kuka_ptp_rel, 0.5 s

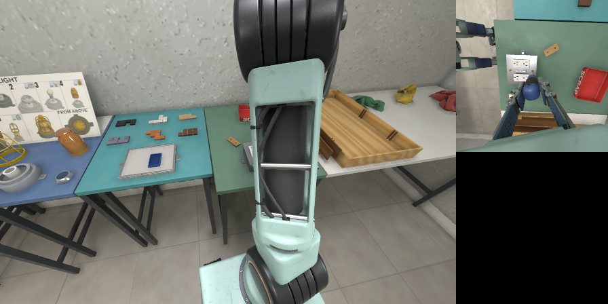R joints -10 21 -40 82 15 84 -133, 486 -157 221, -1 3 -100, 98 21 -1, 31. Torso joints 262. Base. Camera -3 114 550, 68 -18 -71, -26 -97 0

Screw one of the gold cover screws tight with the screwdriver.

PTP_REL {A1 -7.82, A2 0.36, A3 -10.79, A4 2.57, A5 3.96, A6 -1.53, A7 47.26}
GRIP(1.0)
